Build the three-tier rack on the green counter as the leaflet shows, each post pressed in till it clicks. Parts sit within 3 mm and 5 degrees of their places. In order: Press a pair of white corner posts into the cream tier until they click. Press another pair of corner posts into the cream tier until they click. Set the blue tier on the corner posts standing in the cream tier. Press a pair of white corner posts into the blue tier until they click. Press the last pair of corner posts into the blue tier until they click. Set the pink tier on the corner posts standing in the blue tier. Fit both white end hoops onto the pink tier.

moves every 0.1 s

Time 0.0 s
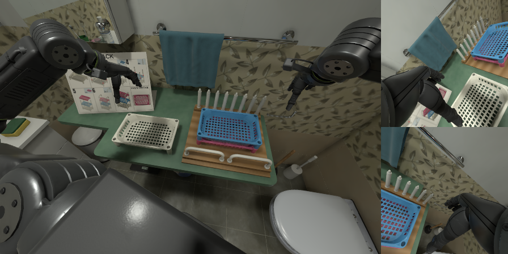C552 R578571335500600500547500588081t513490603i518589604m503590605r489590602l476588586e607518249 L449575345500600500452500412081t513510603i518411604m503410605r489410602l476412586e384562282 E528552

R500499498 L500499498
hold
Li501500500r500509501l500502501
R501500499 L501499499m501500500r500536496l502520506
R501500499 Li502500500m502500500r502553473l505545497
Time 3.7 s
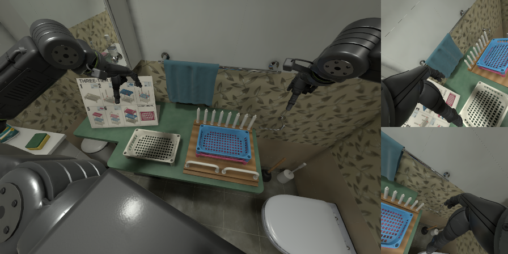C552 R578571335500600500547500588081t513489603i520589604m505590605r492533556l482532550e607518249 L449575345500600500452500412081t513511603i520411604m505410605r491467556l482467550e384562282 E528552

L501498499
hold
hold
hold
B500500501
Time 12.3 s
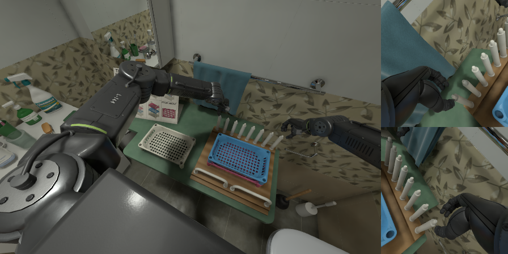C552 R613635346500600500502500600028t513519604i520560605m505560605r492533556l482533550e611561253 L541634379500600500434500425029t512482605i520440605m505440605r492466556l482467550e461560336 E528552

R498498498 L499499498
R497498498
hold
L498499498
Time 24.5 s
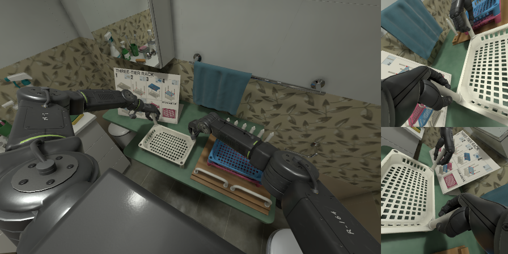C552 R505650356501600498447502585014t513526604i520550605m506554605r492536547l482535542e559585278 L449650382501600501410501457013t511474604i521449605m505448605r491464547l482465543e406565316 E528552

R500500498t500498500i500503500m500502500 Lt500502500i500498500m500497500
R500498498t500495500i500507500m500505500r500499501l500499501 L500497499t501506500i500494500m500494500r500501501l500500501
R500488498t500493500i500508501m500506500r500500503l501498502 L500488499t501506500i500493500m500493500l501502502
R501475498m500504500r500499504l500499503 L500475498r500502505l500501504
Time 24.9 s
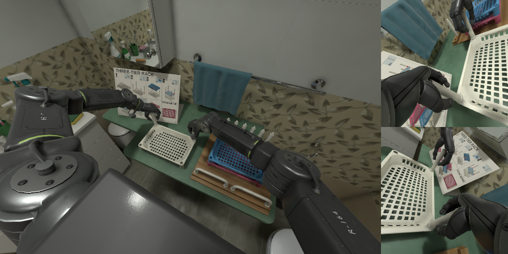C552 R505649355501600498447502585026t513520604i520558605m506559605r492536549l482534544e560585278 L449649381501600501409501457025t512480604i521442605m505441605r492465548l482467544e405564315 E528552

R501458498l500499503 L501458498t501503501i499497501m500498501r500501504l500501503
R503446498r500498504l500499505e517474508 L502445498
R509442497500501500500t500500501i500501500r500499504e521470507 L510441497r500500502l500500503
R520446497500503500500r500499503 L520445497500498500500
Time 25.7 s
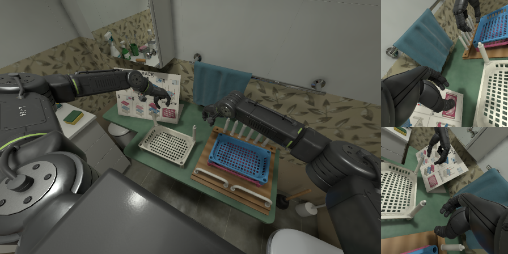C552 R524623354501600499456501590029t512519605i520560605m506560605r492534555l482532550e581572277 L469623380500600501413500451029t513482605i520440606m505440606r492466554l482467549e403555314 E528552

R565496495500511501500e537496481 L568495493500492500500
R564496494500511500500 L568496493500492499500
R564496495500511500500 L568496493500492499500
R564498495500511500500 L568497493500492499500
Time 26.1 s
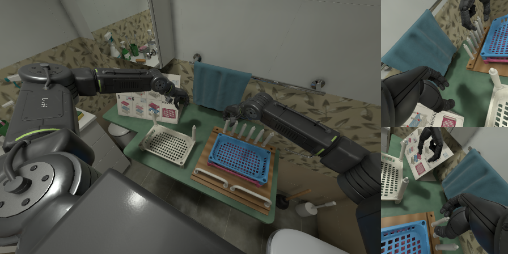C552 R547622353500600499469501595029t512519605i520560605m506560605r492534555l482532550e594571269 L493622378500600501418500443029t513482605i520440606m505440606r492466556l482467550e414554323 E528552

R564500495500510500500 L568499493500492500500
R565503495500510500500 L568503493500492500500e553501525
R564508495500511500500e520499481 L567508493500492500500
R563512495500511500500 L566511493500492499500
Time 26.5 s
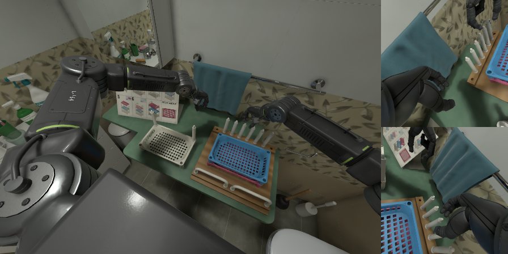C552 R569624352499600499481501598029t512519605i520560605m506560605r492534555l482532550e602571261 L516624377499600500424500435029t513482605i520440606m505440606r492466556l482467550e431554332 E528552

R562516495500511499500 L565515493500492499500
R561518495500511499500 L564518493500492499500
R559519495501511500500 L562519494500492500500
R557518496501510500500 L559519494501493500500e563517500
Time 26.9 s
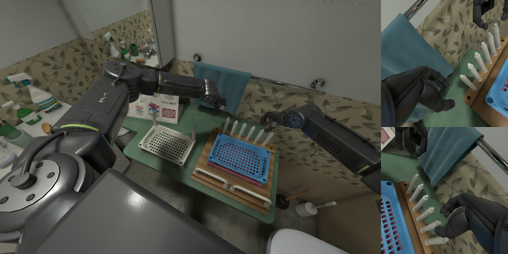C552 R591630351499600500495500600029t512519605i520560605m506560605r492534555l482532550e607573255 L539630375500600499430499428029t513482605i520440606m505440606r492466556l482467550e452559336 E528552

R547515496501508500500 L549515495501494500500e555514497
R535511496500506499500 L537512496501495499500e542511495
R519506497500504499500 L520506497
hold
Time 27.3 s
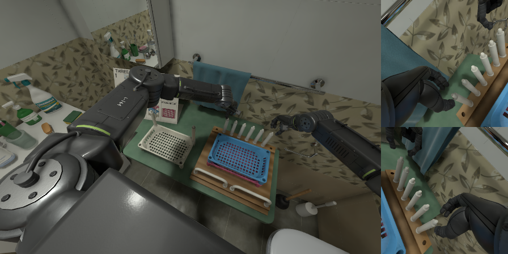C552 R602634350499600500502500600029t512519605i520560605m506560605r492534555l482532550e607575253 L551634374500600500434500425029t513482605i520440606m505440606r492466556l482467550e467563335 E528552

L500500499
L498500500500500500500
hold
hold
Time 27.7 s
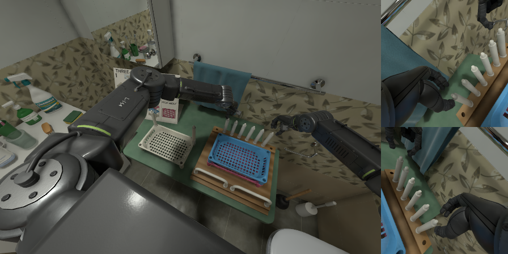C552 R603634350500600500502500600029t512519605i520560605m506560605r492534555l482532550e608575253 L551634374500600500434500425029t513482605i520440606m505440606r492466556l482467550e468563335 E528552

hold
hold
L498499499
R498499500 L498499500
L498499500
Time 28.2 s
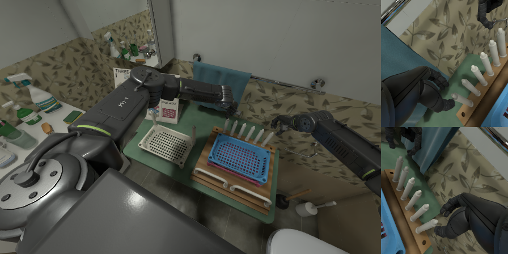C552 R602634350500600500502500600029t512519605i520560605m506560605r492534555l482532550e607575254 L551634374500600500434500425029t513482605i520440606m505440606r492466556l482467550e468563335 E528552

R498499499
hold
hold
hold
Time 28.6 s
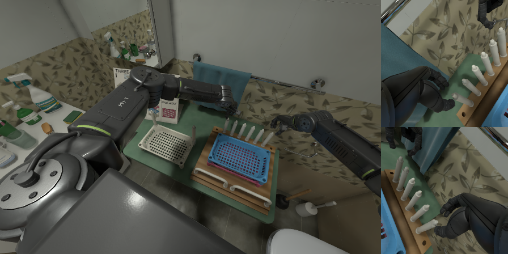C552 R602634350500600500502500600029t512519605i520560605m506560605r492534555l482532550e607575254 L551634374500600500434500425029t513482605i520440606m505440606r492466556l482467550e467563335 E528552

R499508499 L500509499
R498519499 L500519499
R498530499 L500531499
R499535499 L499536499
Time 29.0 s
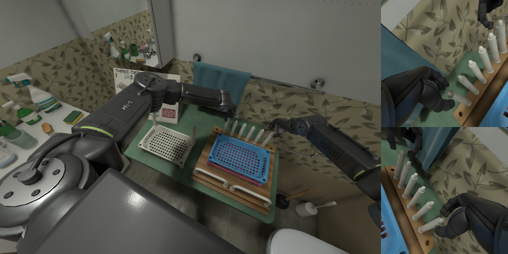C552 R602642350500600500502500600029t512519605i520560605m506560605r492534555l482532550e606578254 L551642374500600500434500425029t513482605i520440606m505440606r492466556l482467550e469567334 E528552

R499539499 L499539499
R499538498 L499538499
R499533498 L499533498
R499526498 L499526498
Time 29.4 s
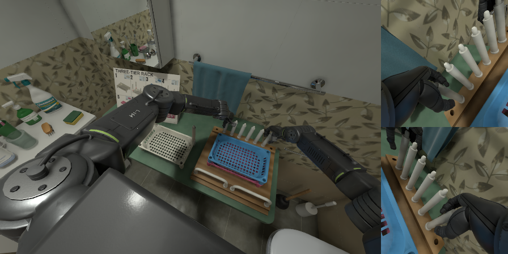C552 R602655350499600500502500600029t512519605i520560605m506560605r492534555l482532550e600584256 L551655374500600499434500425029t513482605i520440606m505440606r492466556l482467550e473575331 E528552

R499515498 L499515498
hold
hold
hold
hold
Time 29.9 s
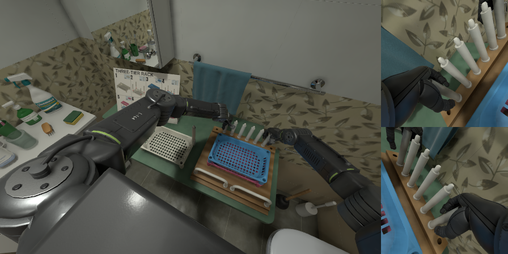C552 R602657350500600500502500600029t512519605i520560605m506560605r492534555l482532550e598586258 L551657374500600500434500425029t513482605i520440606m505440606r492466556l482467550e474578330 E528552

Rt500504500i500497500m500497500 Lt500496500i500504500m500503500
R499499499t500506500i500491500m500491500 Lt500494500i500507500m500506500
Rt500506500i500495500m500495500 Lt500494500i500507500
Rt500505500i500494500m500494500 Lt500495500i500506500m500506500
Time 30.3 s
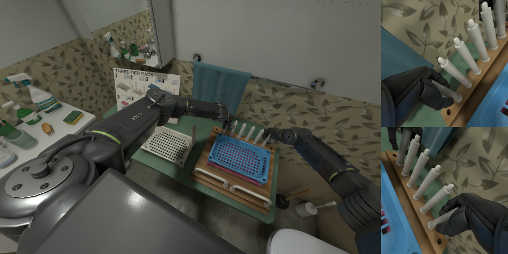C552 R602657351500600500502500600017t513525605i520554606m506554606r492534555l482532550e598586258 L551657374500600500434500425017t513476605i520447606m505446606r492466556l482467550e474578329 E528552

Rt500502499i500498499m500498499 Lt500495500m500505500
Rt501508497i499495498m499495498r500500499l501500499 Lt500495499i500504499m500503499
Rt502517494i498492497m499492496r500500497l501500498 Lt501486495i499508497m500505497r500500498l500500498
Rt502517494m499492497 Lt502482493i498510496m499507496
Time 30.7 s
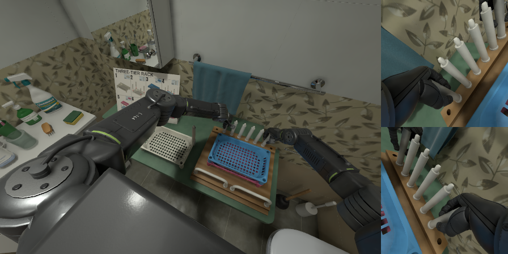C552 R602658351500600500502500600011t513528604i520551604m505552605r492534554l482532549e598586258 L551657374500600500434500425011t513473604i520450606m505449605r492466555l482467549e474578329 E528552

R499497498t502519493i499491497m500491496l501500498e500496502 L499497498t502484494r500500497e504497500
R499488498t501518493r500500498l501500498 L499488498t502482493i498510496m500508496l501500498e500491503
R499475498r500500498 L499475499t502481492i498512495r500500498e496484507
R499458499r500500498l500500498 L499459498t502479491i498513495m500510496r500500498l501500498
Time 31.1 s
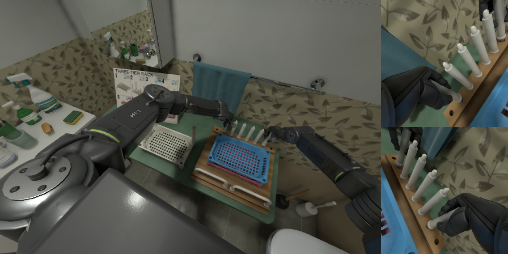C552 R602653350500600500502500600010t513528604i520550604m506552605r492534551l483532547e600584257 L551653374500600500434500425010t513472604i520450605m505449604r492466552l483467547e473575331 E528552

R499445498t502519493i498491497m499490496r500500498l500500498 L499446499t503478491r500500498l500500498
R498436499t502522491i498490496m499489495r500500498 L499437498t503475490i497514495m499511495r500500498l500500498
R496433498t502525489i497489496m499488494r500500498l500501498 L497434498t504474488i496515494m499512494r500500498l500500498e485463509
R489435496500498500500t503526488i497488495m499487494r500501498e515470495 L488435496500502500500t504475489i497514495m500511495r500500498e478462508
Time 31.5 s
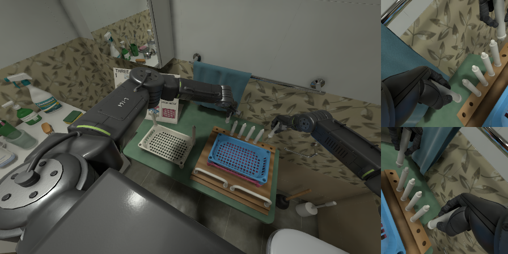C552 R601631350500600500502500600010t512528604i520550604m505551605r492534549l482533544e607575254 L550631374500600501434501425009t513472604i520450605m504450605r492466549l482467544e467564335 E528552

R479439494500496500500t503526488i497487495m500486494e512471496 L477440494499504500500t503478491i498513495m500510496r500499498l500499499
R464451490500493500500l500501499 L462451490499506500500t503480492i498512495m500509496l500499499
R451463487500491501500 L449463487499508500500t502483494i497510496m499507497
R442474484499489501500r499501499 L439474485499509501500t502485495i497509497m500506498r500499499l500499499
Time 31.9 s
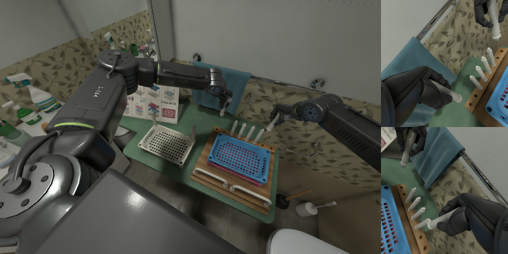C552 R589615347500600501494499600010t512528604i519549605m507551605r492535548l482534543e611566251 L537615371501600501429501430010t513473604i520451605m505450605r492465548l482466543e452553336 E528552

R439480484499488501500t503524490i499489496m498487494l500501500 L436480485499510501500t502487496i498508497m500505498
R438486483499488500500t502523490m498488494 L435486484499510501500t502487496
R437490483500488500500t502521492i499490497m498489495r500501499 L435490484499510500500t502488496i498508497m500505498r499499499
R437494483500488501500t502520492i498491497e491499513 L434495484499510500500t502487496e439497475
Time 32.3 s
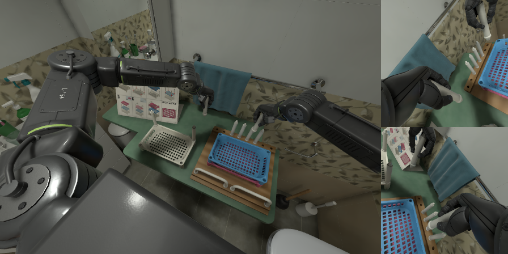C552 R568610342501600500480500598009t512528604i520549605m504551605r491536547l482535543e611565253 L515610366501600501421501439010t513473604i520450605m505450605r492464547l482465543e428550331 E528552

R437497483500488501500t502519493i498492497e489499515 L434498484499510500500t503485495i498509497m500506497
R437499482500488501500t502517494i498493497m501491496 L434499483499510501500t503483494i498510496m500507497
R438500482500488500500t502516494 L434500483499509501500
R438499482500488501500i498494497 L434500483500510501500t502482493
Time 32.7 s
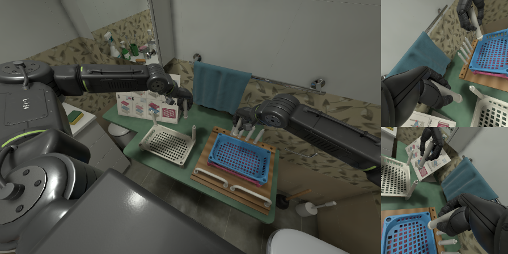C552 R546610336500600501466500594010t512527604i520549605m506551605r491536547l482535543e607565258 L492610361500600500414501448010t513473604i520450605m505450605r491464547l482465543e408551319 E528552

R438499483499488501500t502517494 L434500484500510501500t502481493i498511496
R438499482499489501500t503520493i498492497m499490496 L434500483499510500500
R439499483500489500500t503524490i498489496m499488494 L434500484499510500500t502481493m500508497
R439500482500489500500t503525489i498488496m499487494e471501524 L434500483499510500500
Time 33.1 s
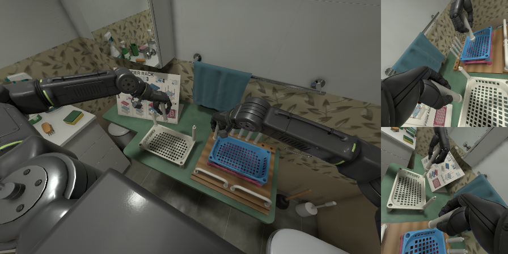C552 R524610330500600500453500588010t512528604i519549605m505551605r491536547l482535543e599567266 L469610356501600500409501459010t513473604i520450605m506450605r491464547l482465543e393553302 E528552

R439500482500488500500 L434499484500510501500
R439499482500488501500t503523490i499489495m499488494 L435499483500510501500t502483494i498510496m499507497e480510455
R439500483500488501500t503522491i499490496m499488495 L435500484499510501500
R442507484500489501500t503520492i498491496m499489495 L437508484499509500500t502484495m499506497
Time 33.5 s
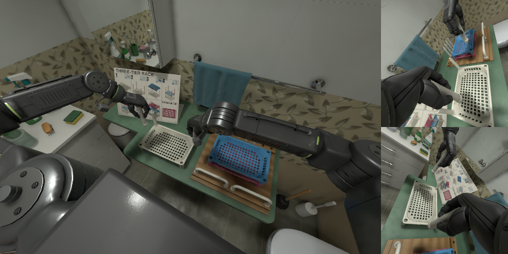C552 R502610325500600500441500581009t512528604i520548604m505551605r491536547l482535543e587568275 L446610350500600500405500470010t513473604i520451605m505450605r491464547l482465543e385557285 E528552

R447518485500490500500t502516494i498494498m500491496 L443518486499508500500i498509497
R463535488501493500500t502517494i498493498 L459535489500506500500
R480549493t503518493i498492497m500490496 L477549494500504501500
R493556496e490529494 L492557497
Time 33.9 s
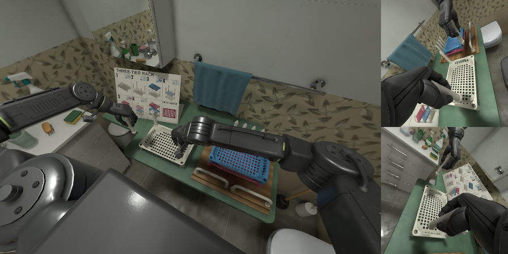C552 R490623322501600500435501576010t512528604i519549605m505551605r491536547l482535543e577574278 L433623348501600500403501477010t513473604i520450606m505450605r491464547l482465543e383558279 E528552

R500557498500500501500t502517494m500491496e492530491 L498556498t502485495
R501548498e493531489 L499547498t502486495m500505497
R501537498t502519493m500490496e493531488 L499536498m500505498
R500521498e495522491 L499521498t501487496
